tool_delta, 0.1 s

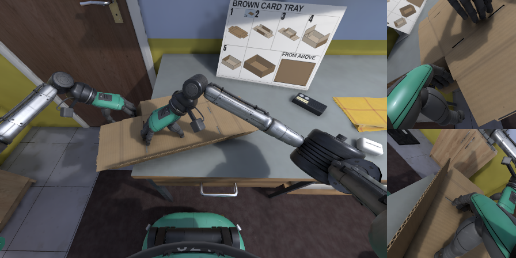R -99 423 250, -4 100 0, -97 -4 -23, 96, tips 15 -13 122, 21 106 124, 4 106 126, -13 107 121, -28 104 102. L -294 467 367, -1 100 1, -96 0 -27, 63, tips 15 -8 124, 21 -85 126, 4 -86 126, -13 -86 122, -27 -89 109. Base. Head 0 44. Camera 1218, 0 82 57, 100 0 0

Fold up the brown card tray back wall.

R500500506499501500493t499505501i500501500m500498501r500499500l500500501 L499503494500500500501t500500500i500500500m500500499r500500500l500499500 B500500500
